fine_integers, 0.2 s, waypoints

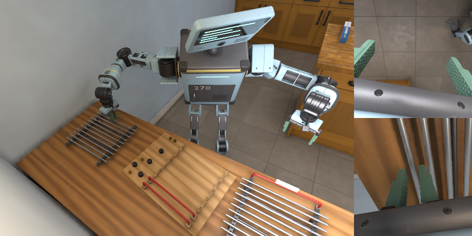R 196 -617 865, 0 0 -100, 89 -45 0, 18. L 399 402 980, -1 0 -100, -64 -76 1, 110. Base. Camera 1048 -58 1754, -69 -12 -71, -9 99 -8
19638,-61688,86457,26771,16403,46,1793,39899,40203,97967,29465,-10768,-65,11000,0,0,0

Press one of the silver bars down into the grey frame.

19621,-61696,86444,26773,16394,45,1793,39898,40202,97972,29467,-10768,-64,11000,14,6,2
